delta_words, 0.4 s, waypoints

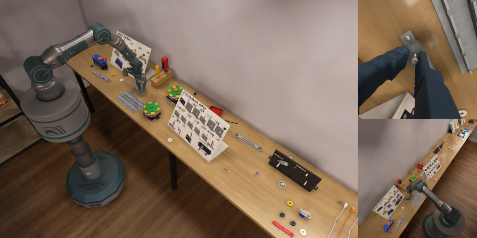R -328 1374 1478, 0 100 0, -100 0 2, 16. Base. Camera 2235, -1 77 64, 100 1 0

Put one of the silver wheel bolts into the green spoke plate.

R right 0 tipaway 0 close 16
